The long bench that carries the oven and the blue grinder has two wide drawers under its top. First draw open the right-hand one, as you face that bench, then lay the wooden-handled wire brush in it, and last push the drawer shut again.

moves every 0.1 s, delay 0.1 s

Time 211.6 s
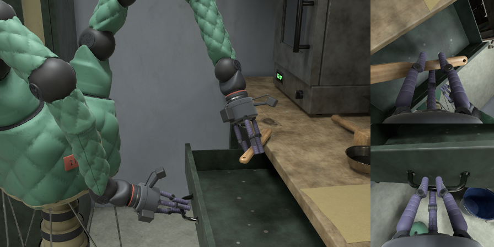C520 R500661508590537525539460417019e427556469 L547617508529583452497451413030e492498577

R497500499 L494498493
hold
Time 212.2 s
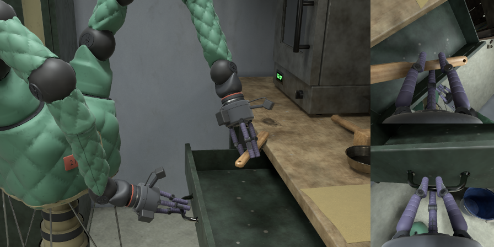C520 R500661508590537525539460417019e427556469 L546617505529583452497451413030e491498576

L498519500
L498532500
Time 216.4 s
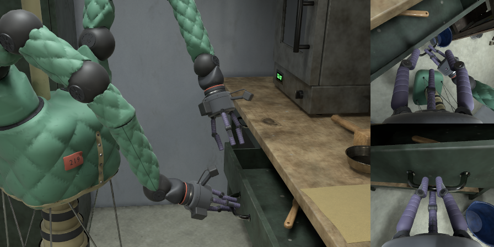C520 R542661512590537525539460417019e445562485 L534616523530583453497452413060e477496588

R563500505
R561500505
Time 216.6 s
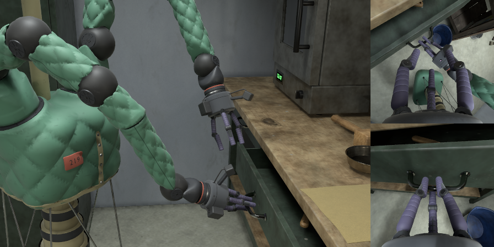C520 R553661513589537525540460417019e449566489 L534616523530583453497452413060e477496588

R558500505
R551500504498500500500
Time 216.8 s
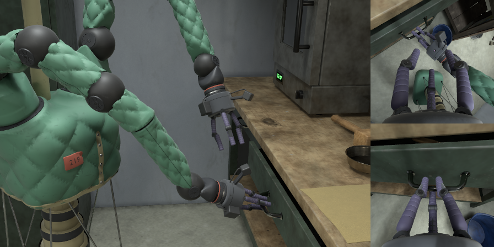C520 R564661514589537525540460417019e452572493 L534616523530583453497452413060e477496588

R543500503
R532500502
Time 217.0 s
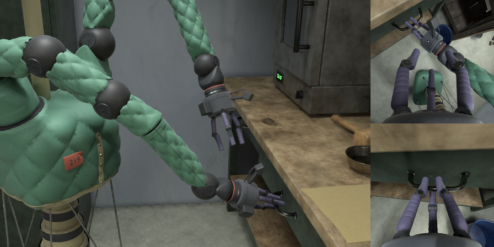C520 R573661514589537525540460417019e455577496 L535616523530583453497452413060e477496588

R523500501
R513500501
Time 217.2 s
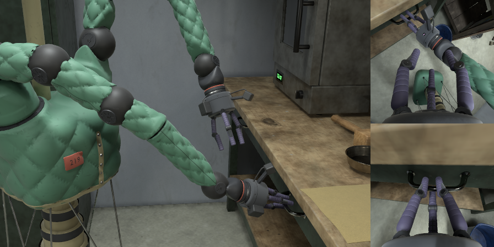C520 R578661515589537525540460417019e456581499 L535616523530583453497451413060e477496588

R505500500498500500531
hold
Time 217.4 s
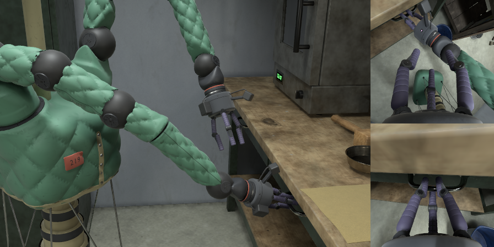C520 R579661515589537525540460417019e456583499 L534616523529583453497451413060e477496588

hold
R501500499
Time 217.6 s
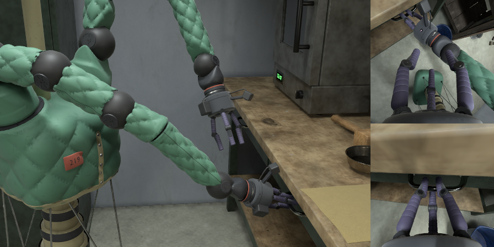C520 R579661515589537525540460418019e456583499 L534616523529583453497451413060e477496588

hold
hold
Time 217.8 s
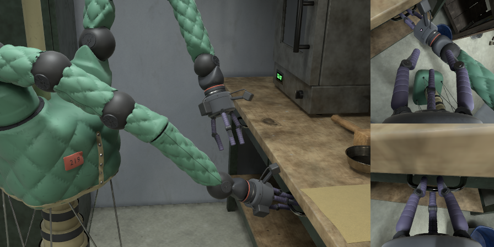C520 R580661515589537525540459418039e456584500 L535616523529583453497451413060e477496588

R498497501
hold
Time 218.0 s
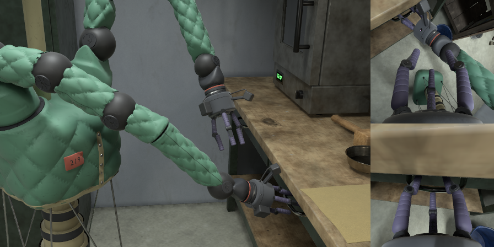C520 R580661515589537525540459418050e456584500 L535616523529583453497451413060e477496588

hold
R498498500
